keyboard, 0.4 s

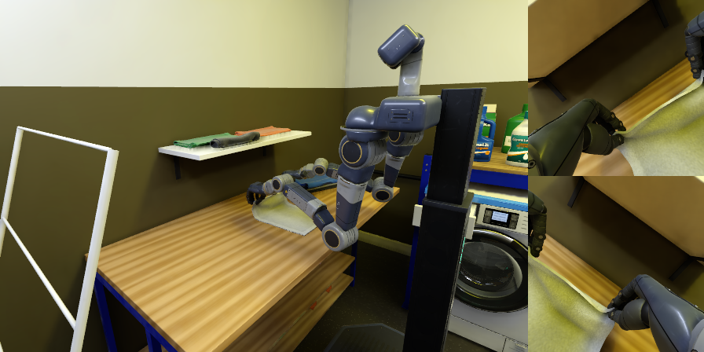R 83 466 1368, -41 89 18, -75 -44 50, 0, tips 15 42 124, 22 51 126, 4 52 126, -13 47 122, -27 49 109. L -47 468 1209, -25 90 37, 63 44 -64, 0, tips 14 -40 125, 26 -51 125, 5 -51 127, -12 -47 122, -28 -49 109. Base. Camera 1354, -1 28 96, 100 3 0

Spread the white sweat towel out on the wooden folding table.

R> a15 f21 w13 j1 L> a15 f21 w14 j1
